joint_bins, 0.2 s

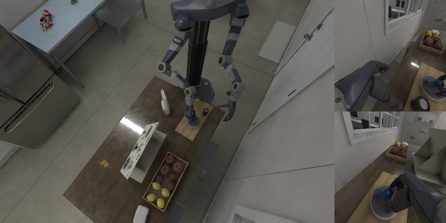R joints 51 51 -82 79 16 -56 88, 634 -267 78, 31 29 -91, 73 -68 3, 14, tips 16 27 124, 15 67 126, 6 44 65, -10 42 57, -22 41 52. L joints -29 50 28 55 4 -63 21, 664 -53 134, -6 -61 -79, -99 -8 14, 96, tips 15 12 123, 21 -106 124, 4 -106 125, -13 -107 122, -28 -104 102. Torso joints 737. Base. Camera 1100 -509 1425, -40 4 -92, 22 97 -6

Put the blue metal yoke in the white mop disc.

127 126 128 126 126 130 129 1 128 128 128 128 128 128 128 128 128 128 128 128 128 128 128 128 128 128 128 128 128 128 255 128 128 128 128 128 128 128 128 128 128 128 128 128 128 128 128 128 128 128
